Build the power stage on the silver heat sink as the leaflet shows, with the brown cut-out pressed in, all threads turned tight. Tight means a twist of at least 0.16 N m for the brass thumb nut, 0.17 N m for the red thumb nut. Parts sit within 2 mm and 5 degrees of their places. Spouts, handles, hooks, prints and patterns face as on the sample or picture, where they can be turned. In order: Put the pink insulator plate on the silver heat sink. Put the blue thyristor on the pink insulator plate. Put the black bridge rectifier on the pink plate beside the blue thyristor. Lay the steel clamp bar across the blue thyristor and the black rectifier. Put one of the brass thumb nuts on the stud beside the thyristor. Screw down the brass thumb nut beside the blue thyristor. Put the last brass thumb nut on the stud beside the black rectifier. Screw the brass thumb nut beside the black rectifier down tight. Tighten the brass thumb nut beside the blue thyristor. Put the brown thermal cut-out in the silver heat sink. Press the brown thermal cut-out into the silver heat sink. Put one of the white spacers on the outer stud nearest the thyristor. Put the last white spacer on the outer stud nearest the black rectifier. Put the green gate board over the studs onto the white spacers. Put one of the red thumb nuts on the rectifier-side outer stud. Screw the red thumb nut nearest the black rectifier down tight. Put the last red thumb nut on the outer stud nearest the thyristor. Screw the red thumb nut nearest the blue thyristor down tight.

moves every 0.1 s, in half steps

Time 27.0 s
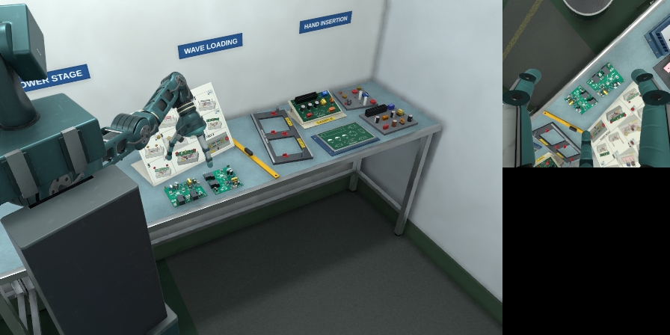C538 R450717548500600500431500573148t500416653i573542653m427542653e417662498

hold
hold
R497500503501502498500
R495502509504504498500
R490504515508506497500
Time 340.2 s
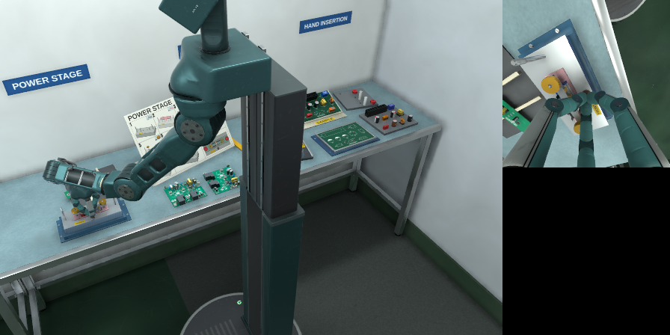C538 R357765527500600500452500412000t500493653i507504653m493504654e412703494

hold
hold
R500506500t500505497
R503512500m506496496
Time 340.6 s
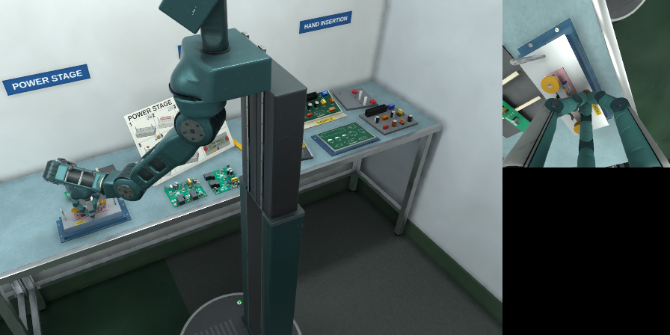C538 R356765527500600500452500412000t500493653i507504653m494504653e412703494

R507518498
R508524497
R508530497m505497497
R510534495
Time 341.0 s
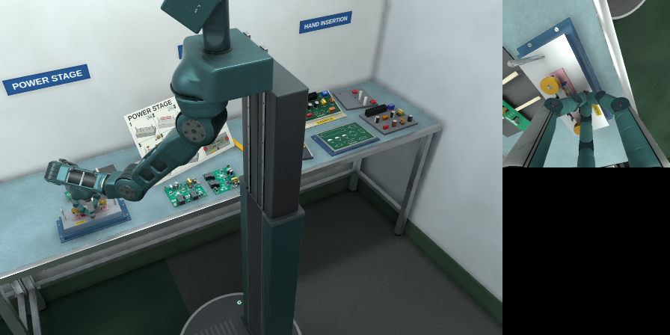C538 R357765527498600501453500412000t500493653i507504652m493504652e412703493

R510534495t500504497m505497498
Rt500515491i482490489m519489488
Rt500526482i470482475m532482474
Rt500532476i464479465m538478464
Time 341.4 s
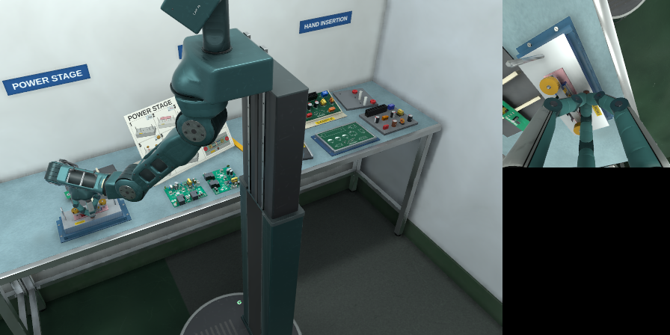C538 R357766527498600501452500412000t500494652i506503651m494503651e412703493

R508524497i465480466
R505514497
R501504498t500533477
R500496500
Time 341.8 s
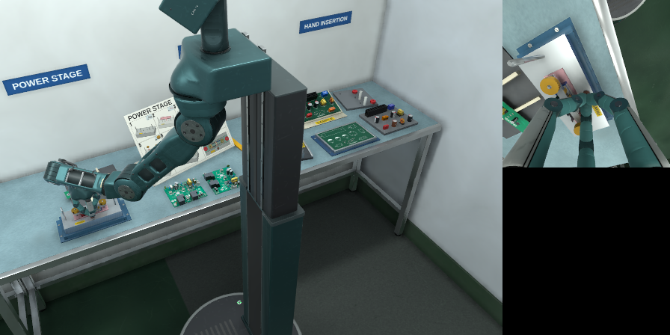C538 R357765527500600500452500412000t500494652i505503651m495503651e412703494

hold
R500496500t500532476
hold
hold
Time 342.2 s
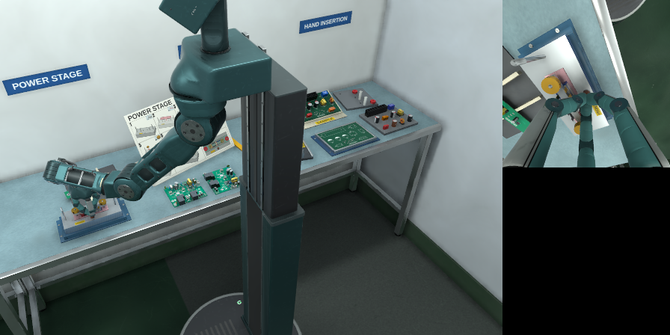C538 R357765527500600500453500412000t500494653i505503651m495503652e412703494

Ri466480467
Rt500523484i474485478m528484476
Rt500504495i493496494m508496493
Rt500489499i508505501m491505500
Rt500488500i510506501m489506501
Ri509505502
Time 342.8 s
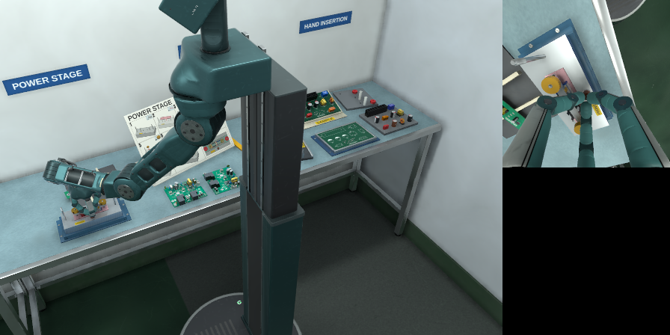C538 R357765527500600500453500412010t500486652i511506651m489506651e412703494

Rm495503501
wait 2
Rt500501500
Rm501500500
R501506498
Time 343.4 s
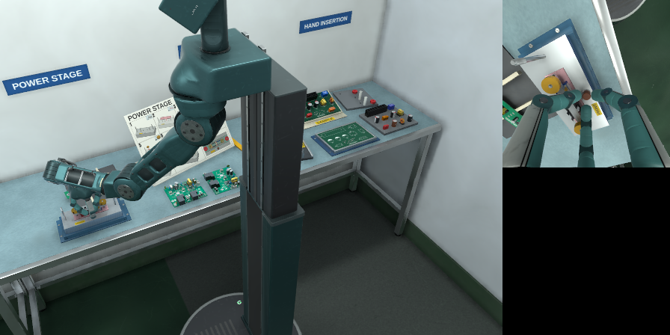C538 R357765527500600500452500412020t500482652i516509652m484509652e412703494

R500512500
R500514500
R500512500
R500508500
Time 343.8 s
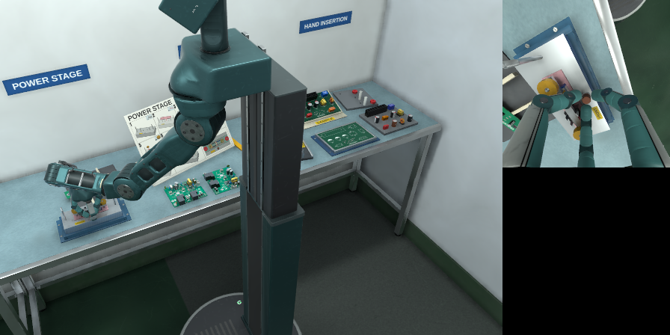C538 R357767527500600500453500412019t500482652i516509652m485509652e412703494

hold
R500502500
hold
Rt500502500i498499500m501499500
Rt500505500i496498500m503498500
Ri496498500
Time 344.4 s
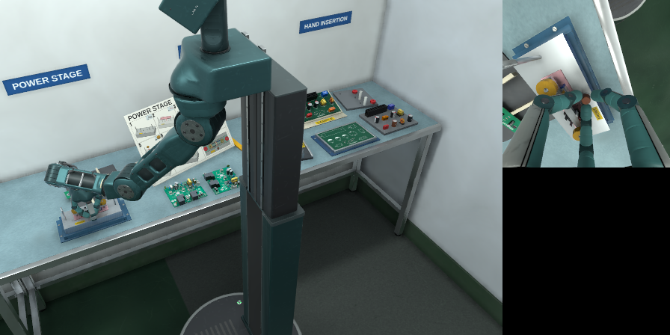C538 R357768527500600500453500412015t500485652i514508653m486508652e412703494

Rt500505500i496497500m504498500
Rt500499500i495497500m499500500
Rt500503498i496498498m503498498
Rt500506496i493496495m508496495
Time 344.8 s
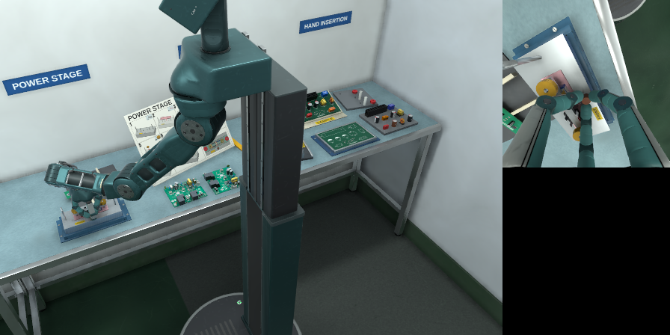C538 R357768527500600500453500412012t500486652i512507653m487507652e412703494

Rt500507497i493496495
hold
hold
hold
hold
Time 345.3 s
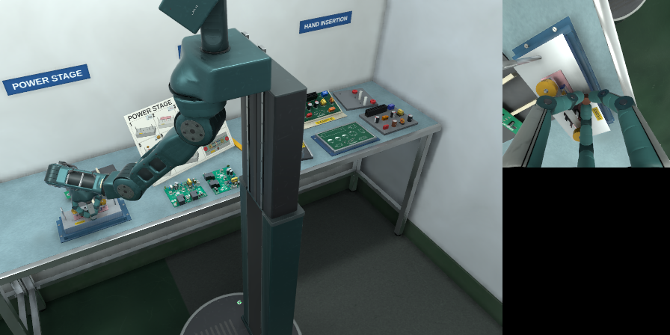C538 R357768527500600500452500412011t500487652i512507652m488507652e412703494

R500496500t500507497i492496496m508495496
hold
R500496500i491495495m509494496
Rt500508496i490494494m510494495
hold
R500496500m510494494
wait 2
Rt500504498i495497497m505497497
Rt500501500i499500500m500500501
Rt500499500i501500500m499500500
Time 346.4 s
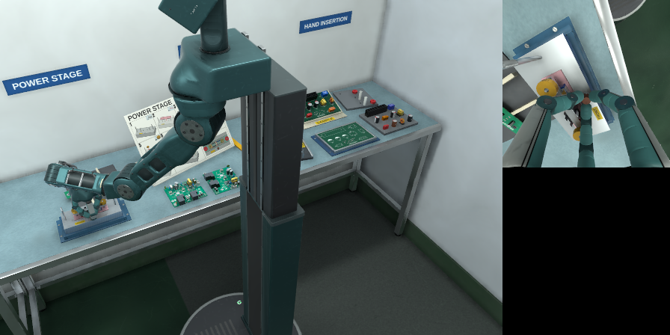C538 R357768527500600500452500412012t500486653i513507653m487507653e412703494

Rt500498500i501501500m499501500
Ri501501499m499501499
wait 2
Rt500499500
R500496500
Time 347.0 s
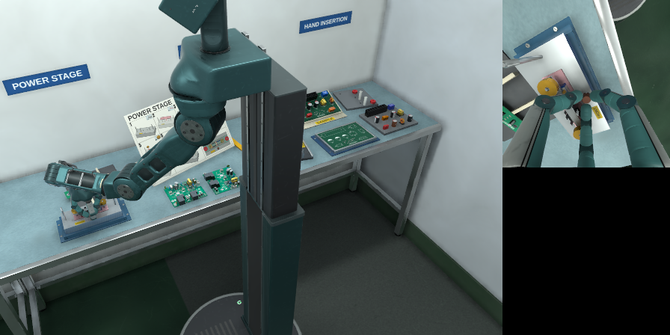C538 R357767527500600500453500412016t500484653i514508652m486508652e412703494

R500488500
R502476501
R506464502500498500500
R514454512500492500500
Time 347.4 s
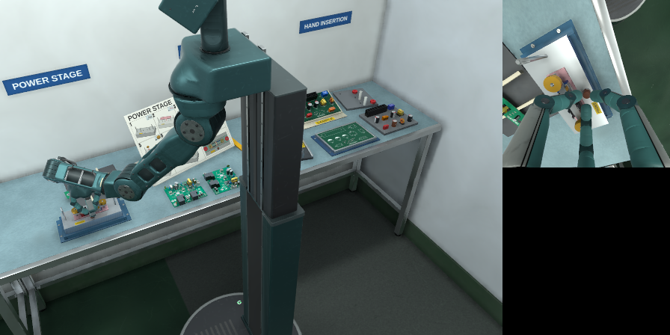C538 R357762527500600500453500412016t500484653i514508652m486508652e412704494

R528448526500482500500
R537448534500478500500
R537454534500478500500
R529466527500482497500
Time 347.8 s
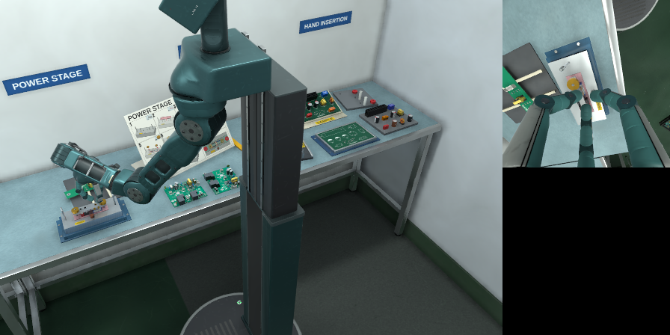C538 R364751533499600500466500406016t500484653i514508652m486508652e419708495

R518478518500488497500
R511490509500494500500
hold
R500500500
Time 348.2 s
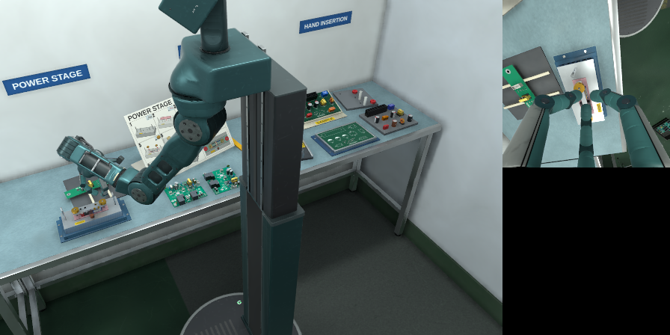C538 R366749536500600500472500404016t500484653i514508652m486508652e421709496

hold
hold
B499500500
B495500501
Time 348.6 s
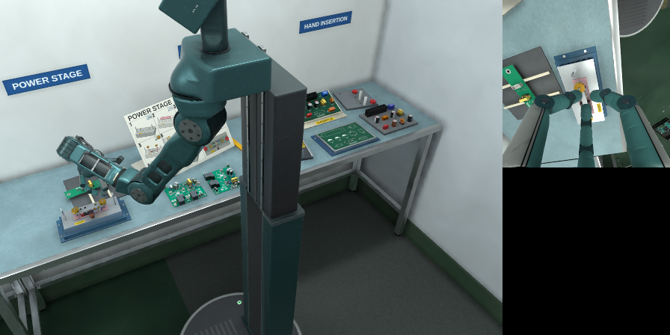C538 R366749536500600500472500404016t500484653i514508652m486508652e421709496

B490500501
B485500502
B480500502
B475500503
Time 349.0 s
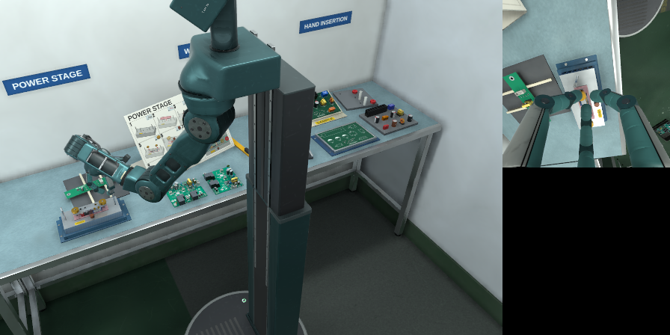C538 R373749538500600500472500404016t500484653i514508652m486508652e426709499

B470500504
B465500505
B461500505
B456500506
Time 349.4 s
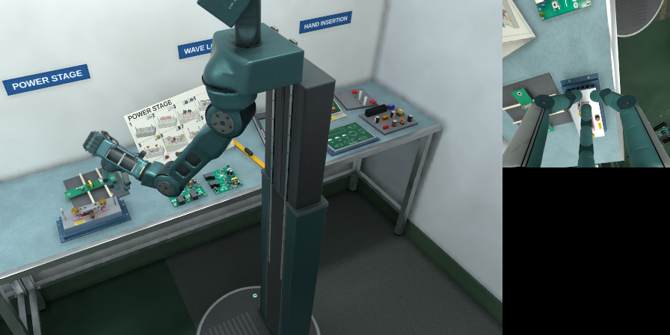C538 R386749544500600500473500404016t500484653i514508652m486508652e439709504

B452500506
B448500507
B445499507
B442499508
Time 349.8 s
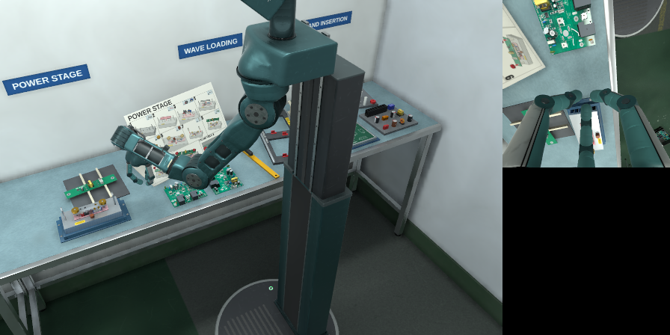C538 R406749551500600500476500403016t500484653i514508652m486508652e459709512

B438500506
B435500506
B432499508
B430499510
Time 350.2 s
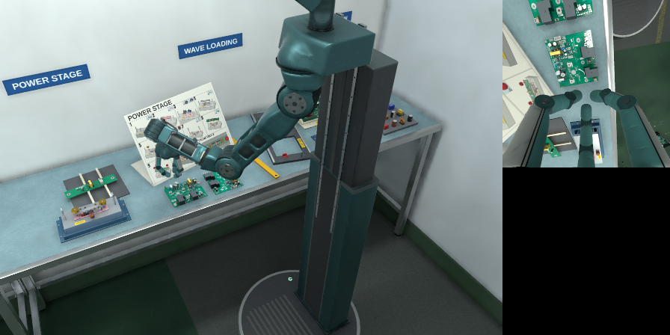C538 R427749560500600500477500403016t500483653i514508652m486508652e483709524

B429499508
B427499507
B426499508
B425500508
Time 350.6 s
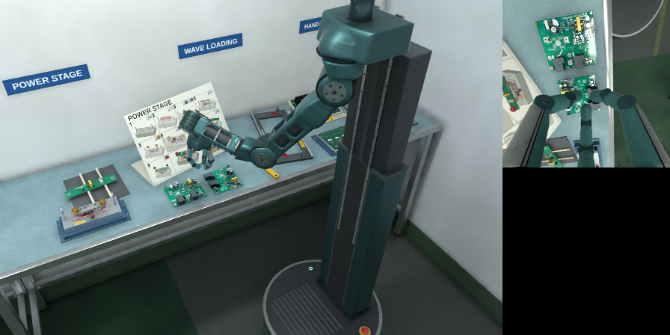C538 R457749574500600500480500402016t500484653i514508652m486508652e511709537

B425499508
B425499509
B425499509
B426500507
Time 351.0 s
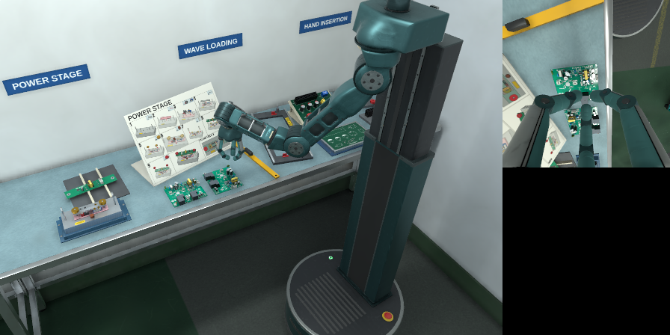C538 R484748587500600500483500401016t500483653i514508652m486508652e539709552

B426499508
B427499509
B429499509
B432500507
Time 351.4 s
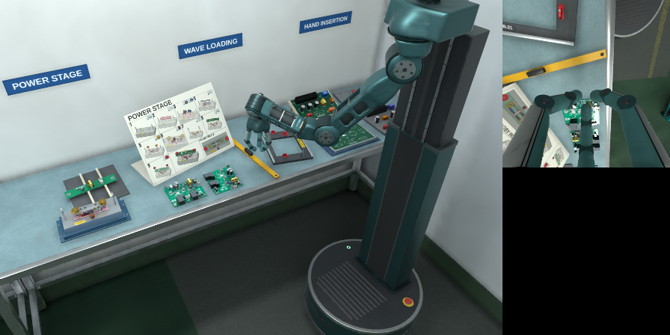C538 R509748600500600500485500401016t500483653i514508652m486508652e565709567

B434500507
B437500508
B440499508
B443499508
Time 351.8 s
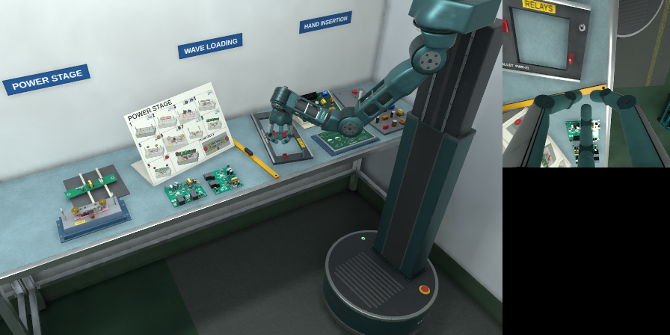C538 R531749612500600500488500401016t500483653i514508652m486508652e589709580

B446500506
B450500504
B455500505
B459500506
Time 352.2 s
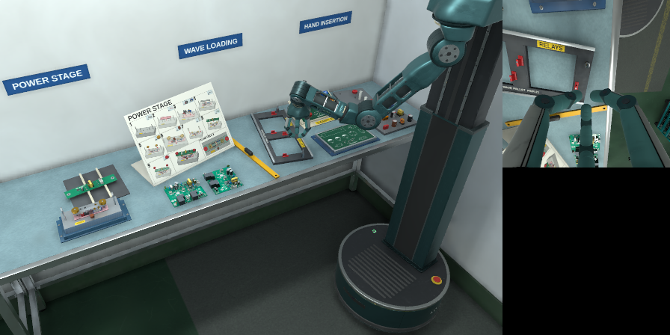C538 R548748622500600500489500401016t500483653i514508652m486508652e607709592

B463500505
B467500504
B473500504
B478500503
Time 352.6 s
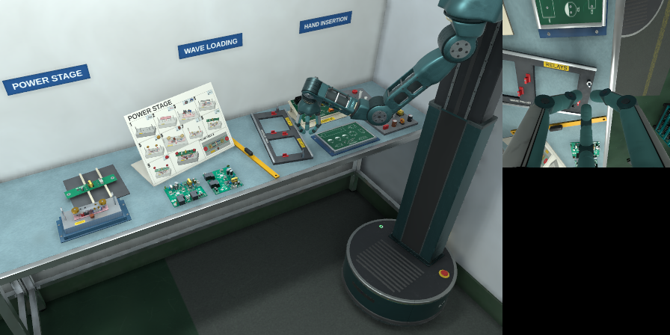C538 R559748629500600500490500400016t500483653i514508652m486508652e619709599

B483500502
B487500501
B492500501
hold
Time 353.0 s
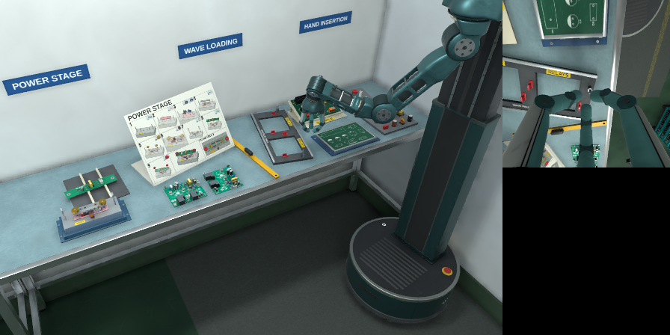C538 R563748631500600500491500400016t500483653i514508652m486508652e623709602

B501500495
B503500487
B503500477
B504500468
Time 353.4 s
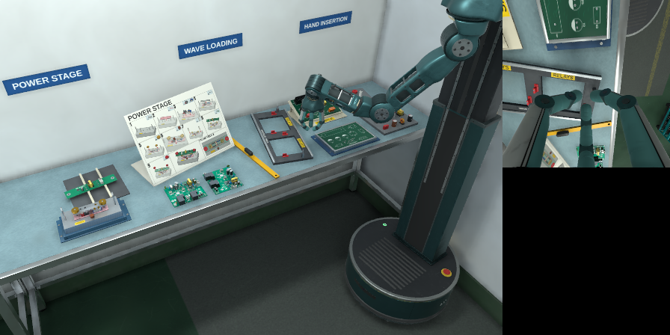C538 R563749636500600500486500401016t500483653i514508652m486508652e623709604

R502498504 B505500460
B506500454
B507499447
B508499440
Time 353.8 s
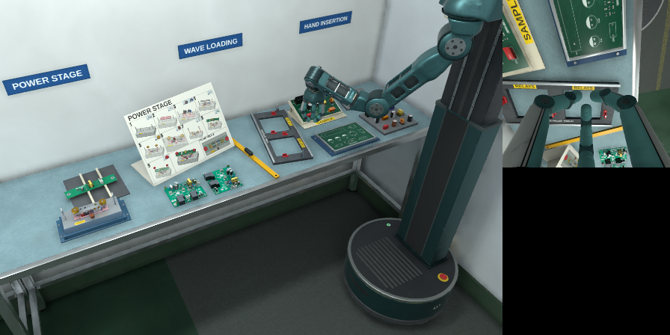C538 R567748653500600500472500404016t500483653i514508652m486508652e621709612

R500502500 B508499435
B509499430
B510499425
B510499422
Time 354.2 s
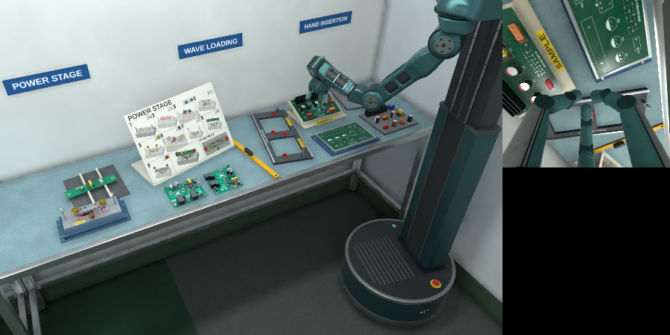C538 R575749673500600500454500411016t500483653i514508652m486508652e621709624

R500500500 B510499420
B511499418
B511499417
B511499418
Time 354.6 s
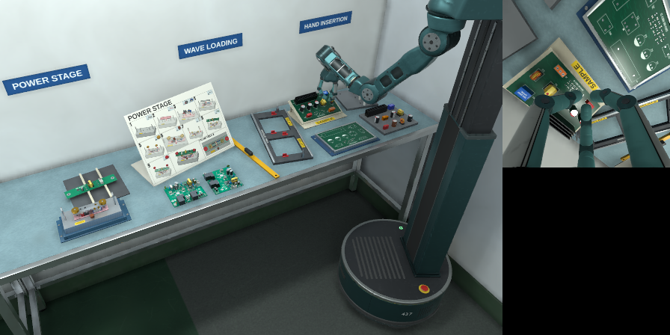C538 R591749697500600500434500425016t500483653i514508652m486508652e623709638

B510499419
B510499420
B510499423
B510499426
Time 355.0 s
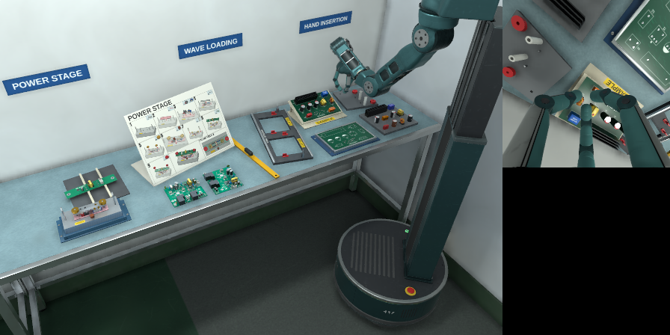C538 R615749718500600500416500445016t500483653i514508652m486508652e629709651

B509499432
B508499436
B507499443
B506499449
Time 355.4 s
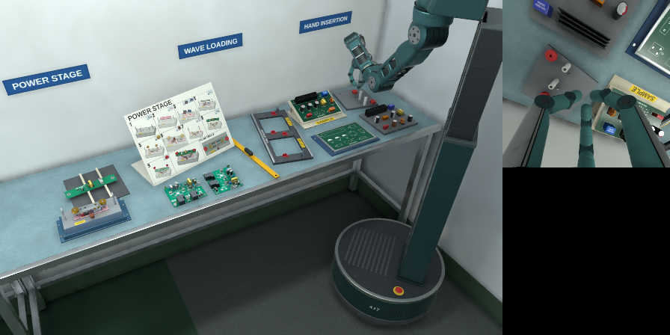C538 R634749728500600500408500462016t500483653i514508652m486508652e636709660

B505499456
B505499464
R498500499 B504499472
R497500500 B502499480
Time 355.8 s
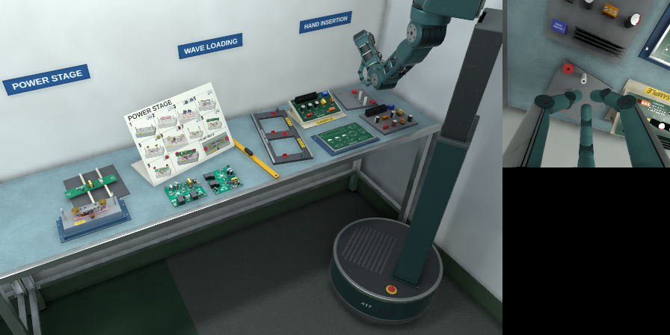C538 R645749732500600500404500471016t500483653i514508652m486508652e641709664

B501499488
R498498499
hold
hold
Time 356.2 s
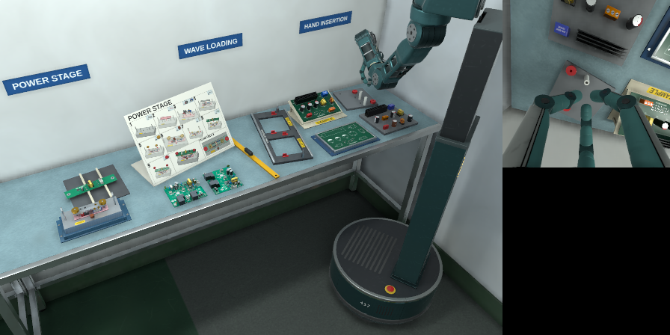C538 R646748732500600500404500473016t500483653i514508652m486508652e641709665

hold
hold
R500510500t500498500i502501501m498501501 B500500500
R500524500t500496500i504502501m497502501
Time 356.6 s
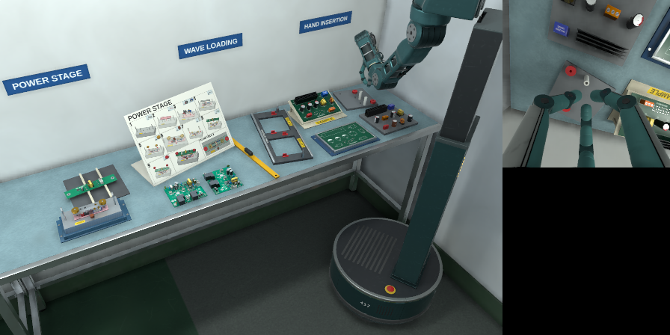C538 R646750732500600500404500473018t500482653i515508652m485509652e641709665

R497542500
R497554500500498500500i502501500m498501500
R499546502
R499532502
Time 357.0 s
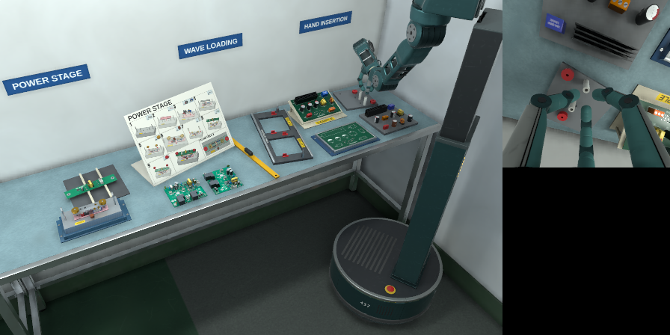C538 R645759732500600500404500472024t500480653i517510653m483510653e642710663

R500516500
hold
hold
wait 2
R500504500
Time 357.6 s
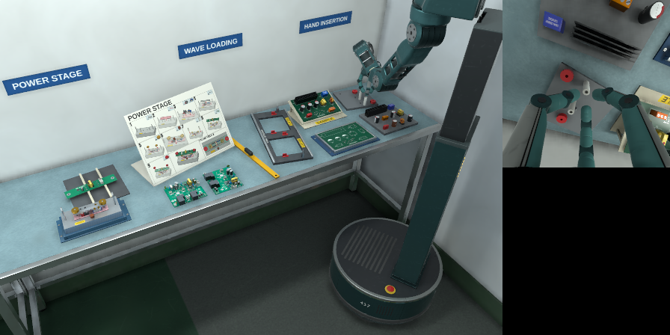C538 R645761732500600500404500472024t500480653i517510653m483510653e642711663

R500510500
R500518500
R498526499
R498530499
